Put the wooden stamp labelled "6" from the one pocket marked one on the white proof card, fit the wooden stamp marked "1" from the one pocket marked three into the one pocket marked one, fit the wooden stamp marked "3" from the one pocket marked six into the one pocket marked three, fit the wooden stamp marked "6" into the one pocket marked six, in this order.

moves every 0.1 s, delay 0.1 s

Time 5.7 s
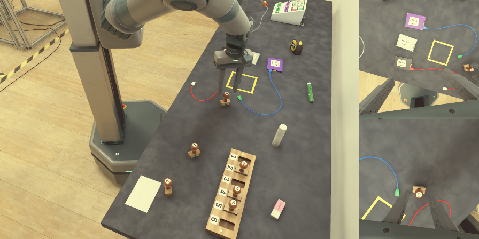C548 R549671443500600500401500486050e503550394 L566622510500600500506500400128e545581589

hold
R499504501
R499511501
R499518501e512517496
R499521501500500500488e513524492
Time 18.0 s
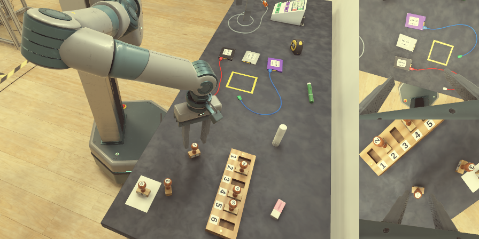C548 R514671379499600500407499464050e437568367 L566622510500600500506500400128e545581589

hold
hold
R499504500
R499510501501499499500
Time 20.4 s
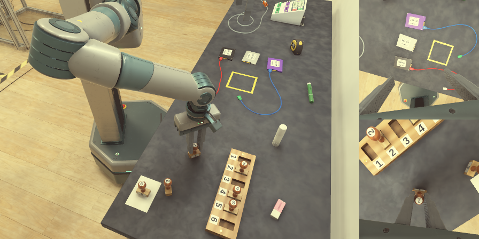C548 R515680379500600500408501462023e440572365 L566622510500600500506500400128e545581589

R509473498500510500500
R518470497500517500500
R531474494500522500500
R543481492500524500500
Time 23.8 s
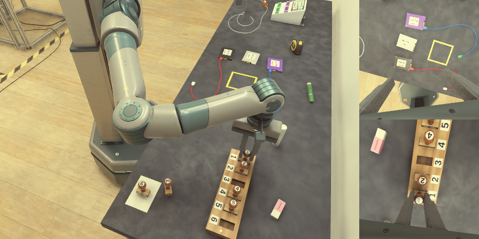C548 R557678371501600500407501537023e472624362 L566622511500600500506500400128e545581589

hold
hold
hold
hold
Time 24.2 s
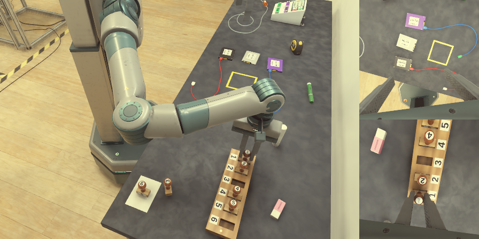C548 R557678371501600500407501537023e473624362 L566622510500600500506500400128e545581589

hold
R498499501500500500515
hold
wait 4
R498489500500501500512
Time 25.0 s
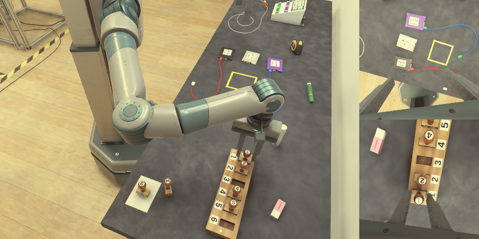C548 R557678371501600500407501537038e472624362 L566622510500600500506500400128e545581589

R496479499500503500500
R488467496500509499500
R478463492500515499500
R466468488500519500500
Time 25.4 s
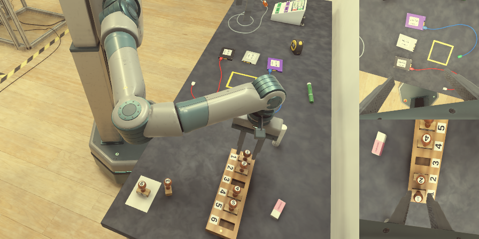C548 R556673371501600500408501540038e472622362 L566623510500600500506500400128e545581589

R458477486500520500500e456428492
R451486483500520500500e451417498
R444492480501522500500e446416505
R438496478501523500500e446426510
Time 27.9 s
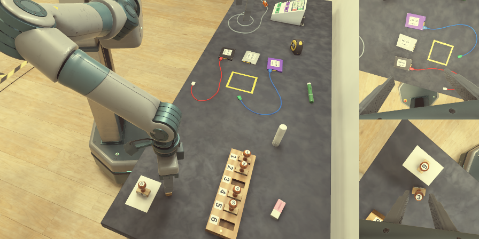C548 R493676346500600500485500599038e423565371 L566622510500600500506500400128e545581589

R499507501
hold
hold
R499499501500500500481
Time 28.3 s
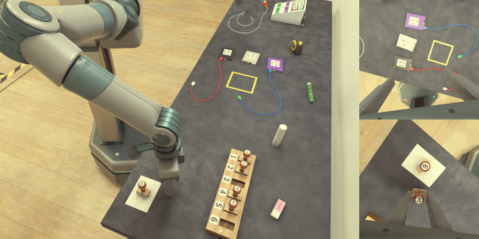C548 R493679346500600500485500599038e425566370 L566622510500600500506500400128e545581589

R499499501
hold
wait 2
R499499501500500499495
hold
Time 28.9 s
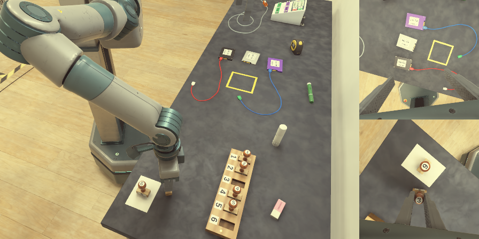C548 R493680346499600500485500599023e425566370 L566622510500600500506500400128e545581589

hold
hold
R499491501e498502500
R499483501500499500500
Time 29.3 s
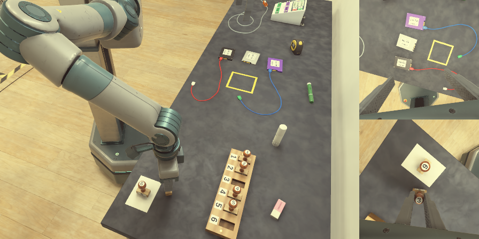C548 R493680347500600500485500599023e424566370 L566622510500600500506500400128e545581589

R501472501500496500500
R504464501500492500500
R513460501500486500500
R524461502500481500500
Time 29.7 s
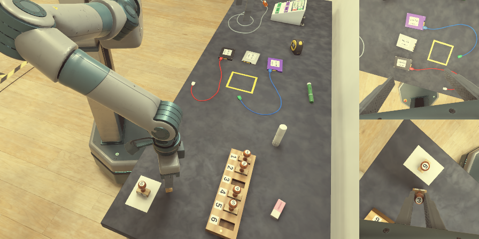C548 R494673346500600500481500598023e422565371 L566622510500600500506500400128e545581589

R536470503500478500500
R546480504500477500500
R551490504500477500500
R553495504500477500500
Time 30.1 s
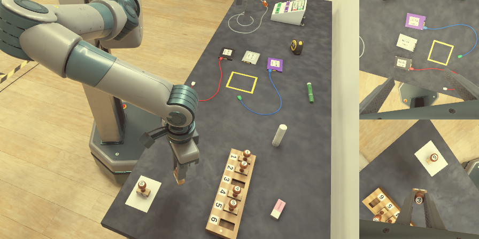C548 R504662347500600500460500592023e426566370 L566622511500600500506500400128e545581589

R554498504499476499500
R554499505499476499500
R554499505499476499500
R555499505499477499500e546553485
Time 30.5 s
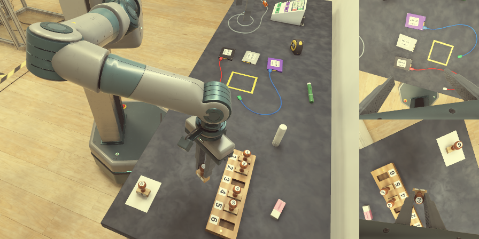C548 R521662348500600500437500578023e439575364 L566622510500600500506500400128e545581589

R554502505500477499500
R552507505500477499500
R542515504499477499500
R531522503499478500500
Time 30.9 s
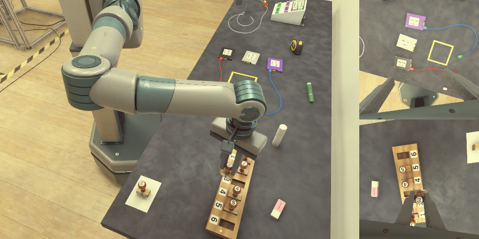C548 R539662349501600500419501559023e454593360 L566622510500600500506500400128e545581589

R519524502499482500500
R510523502499487500500
R504517502
R501511501
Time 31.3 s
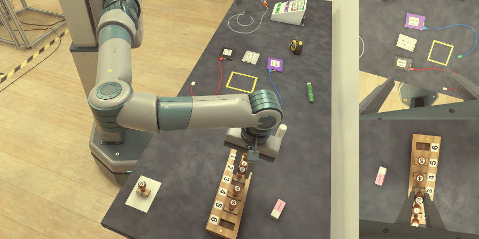C548 R548670350500600499409501540023e462608359 L566622510500600500506500400128e545581589

R499505501500499499500
hold
hold
hold
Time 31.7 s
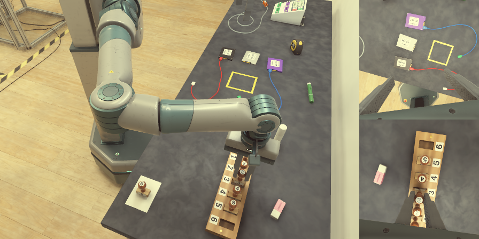C548 R548673350501600499407501538023e462608359 L566622510500600500506500400128e545581589

hold
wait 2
R498500501
R498502502
R498504502
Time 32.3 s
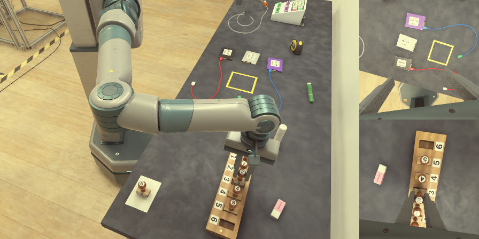C548 R548673350501600499407501538023e462607359 L566622510500600500506500400128e545581589

R499505501
R499505501
R499505501
R498505501
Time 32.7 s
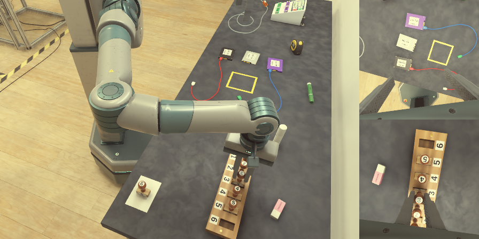C548 R548675350501600499407501538023e462607359 L566622510500600500506500400128e545581589

R498504501
R499504501
R499504501
R499505501
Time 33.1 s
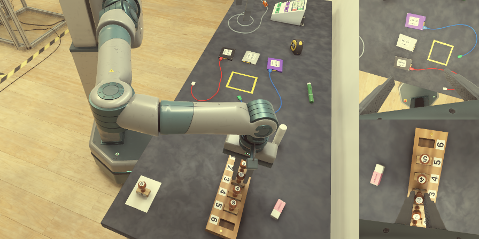C548 R548677350501600499407501538023e462607359 L566622510500600500506500400128e545581589

R499505500
hold
R498499501
hold
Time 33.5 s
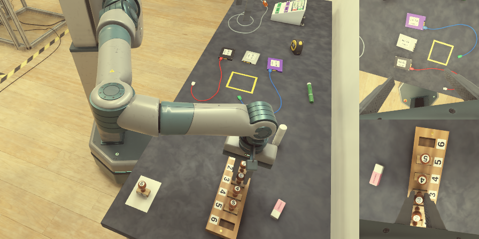C548 R548678350501600499407502538023e462608359 L566622511500600500506500400128e545581589

hold
hold
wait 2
R499499501500500500515
hold
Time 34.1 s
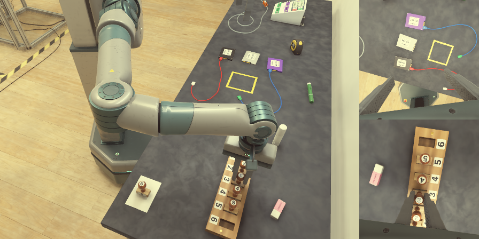C548 R548678350501600499407502538023e462607359 L566622510500600500506500400128e545581589

hold
hold
R498498501
hold
hold
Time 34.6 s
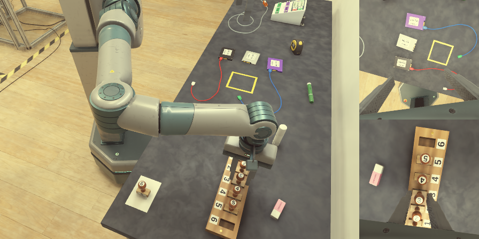C548 R548678350501600499407502538038e462608359 L566622510500600500506500400128e545581589

hold
R498488500500500500512
R495477500
R485466499
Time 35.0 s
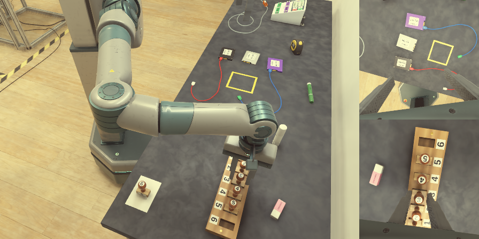C548 R548677350501600499407501538050e462607359 L566622510500600500506500400128e545581589

R472461499
R455467498499499501500
R440477497500499501500
R431487496
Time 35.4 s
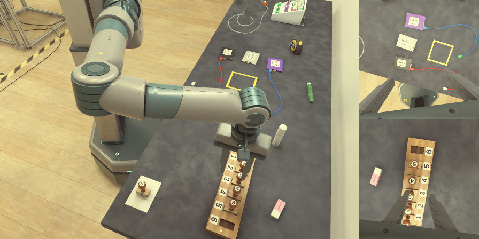C548 R539666349501600498407501537050e455594360 L566622510500600500506500400128e545581589

R426494495
R424497495e445457518
R424498495
R424498495
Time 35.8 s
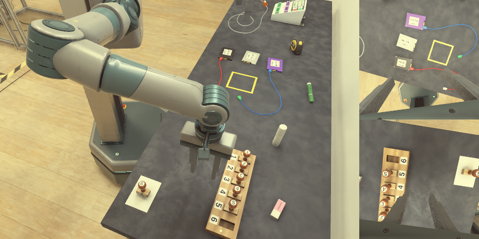C548 R516664348501600498407501536050e438573365 L566622511500600500506500400128e545581589

R424498495
R424499496
R426501496501500501500
R434506497
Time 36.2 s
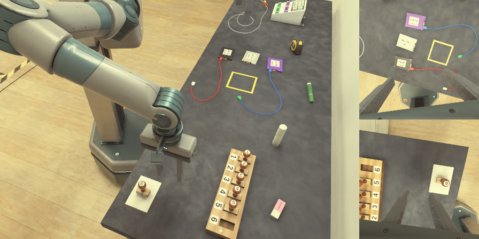C548 R492664346501600499407501537050e420563372 L566622510500600500506500400128e545581589

R445511497
R462515498
R476516499500500501500
R488512500
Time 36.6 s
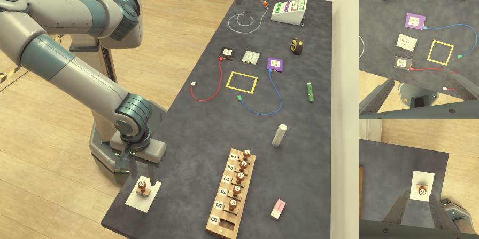C548 R476668344500600500407501537050e408561378 L566622511500600500506500400128e545581589

hold
R497501501
hold
hold
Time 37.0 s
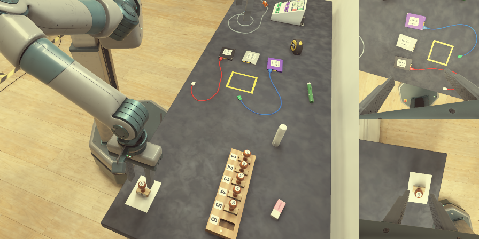C548 R474671344500600500407500536050e407562378 L566623510500600500506500400128e545581589

hold
R499505500
R500511500
R500518500
R500521501500501500488
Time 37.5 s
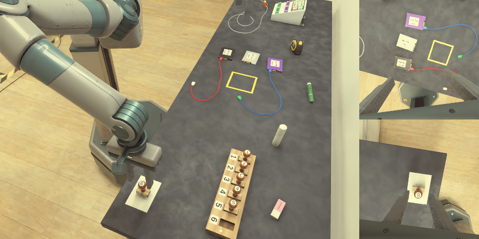C548 R474672344500600500407500537050e408562378 L566622511500600500506500400128e545581589

R500519501
R499514501
R499508501
hold
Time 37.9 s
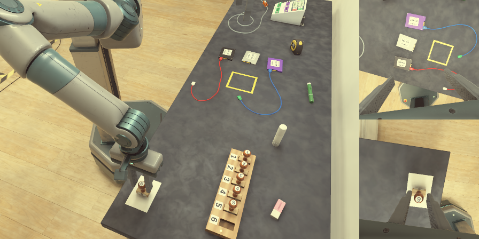C548 R474678344499600500407500537038e410564376 L566622510500600500506500400128e545581589

hold
R499499501500500500481
hold
hold
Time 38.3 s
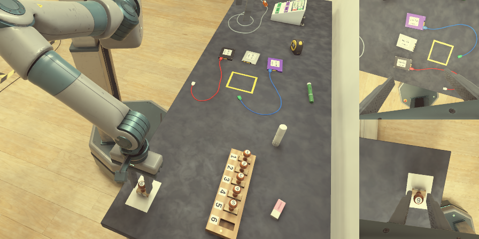C548 R474680344499600500407500537024e410565375 L566622510500600500506500400128e545581589

hold
R499499501500500499495
hold
hold
R499499501500500500500
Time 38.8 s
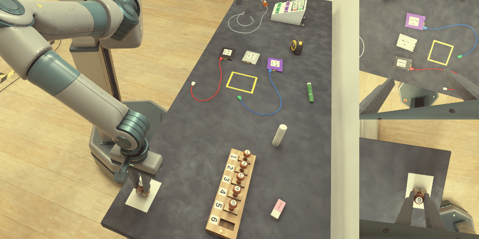C548 R474680344500600500407500537023e410565376 L566622510500600500506500400128e545581589

hold
hold
R501489500
R504479499
R514470494e503498500
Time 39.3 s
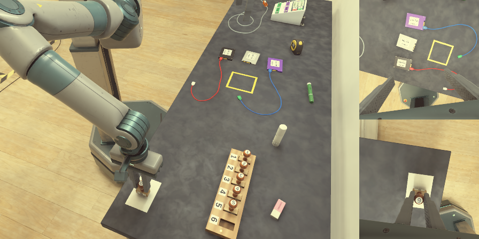C548 R474678344500600500407500537023e410565376 L566622510500600500506500400128e545581589

R526468490
R541475483
R554484478
R562492474
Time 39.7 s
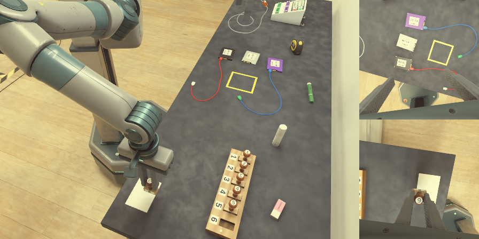C548 R483669340500600500407500537023e413564375 L566622511500600500506500400128e545581589

R565497473
R566499473
R566499473
R566499472
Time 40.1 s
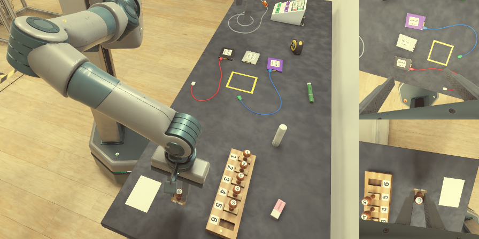C548 R504668331499600501407499537023e429572367 L566622510500600500506500400128e545581589

R565499472
R560501475
R552504478
R540508483
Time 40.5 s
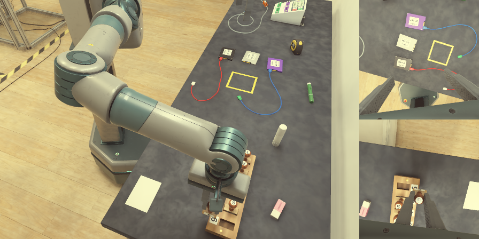C548 R525668322499600501407499537023e448587361 L566622510500600500506500400128e545581589

R528511487
R516511493
R508509497
hold
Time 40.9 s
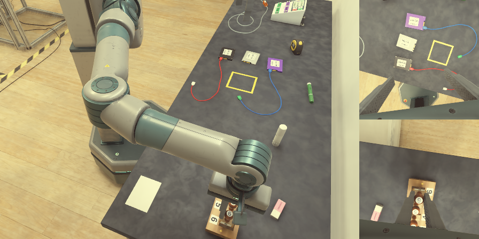C548 R535672318500600500407500538023e459603359 L566622510500600500506500400128e545581589

hold
hold
hold
R498500501
R498502501499501499500
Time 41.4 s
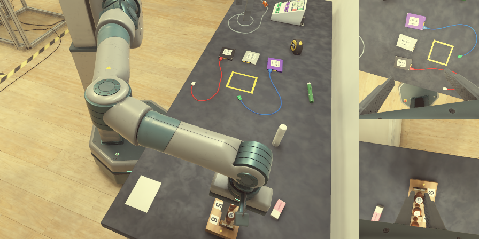C548 R536673318500600500407500537023e460605359 L566622510500600500506500400128e545581589

R497504501
R498504501
R498505501
R499506501
